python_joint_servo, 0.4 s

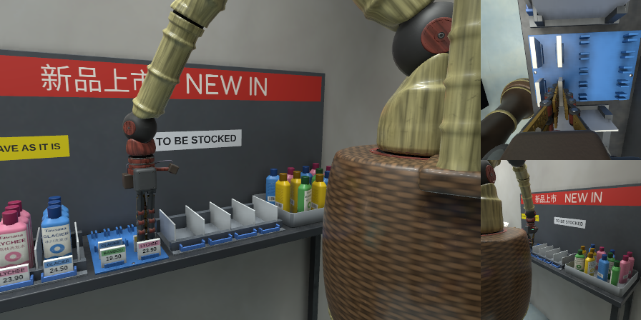R joints -15 40 38 71 0 31 -50, 637 166 46, 0 0 -100, 91 -41 0, 8. Torso joints 416. Base. Camera -35 662 368, 58 -80 -16, -81 -59 0
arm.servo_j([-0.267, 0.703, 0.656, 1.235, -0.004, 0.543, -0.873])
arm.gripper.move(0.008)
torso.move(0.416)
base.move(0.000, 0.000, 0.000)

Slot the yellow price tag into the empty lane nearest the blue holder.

arm.servo_j([-0.259, 0.575, 0.649, 1.320, -0.003, 0.592, -0.881])
arm.gripper.move(0.000)
